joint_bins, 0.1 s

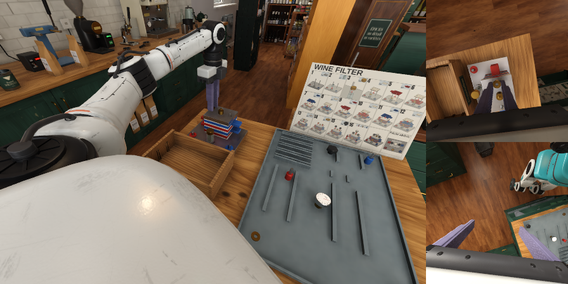R joints 170 54 -141 83 126 -115 17, 360 -421 419, 0 0 -100, 0 100 0, 128. L joints 84 63 -68 53 77 -101 -80, 494 586 140, 0 0 -100, 93 37 0, 23. Torso joints 389. Base. Head 54 41. Camera 119 68 506, 44 61 -66, 81 -59 0

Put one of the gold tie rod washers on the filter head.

128 128 128 128 128 128 128 255 127 128 128 129 128 129 128 34 128 128 128 128 128 128
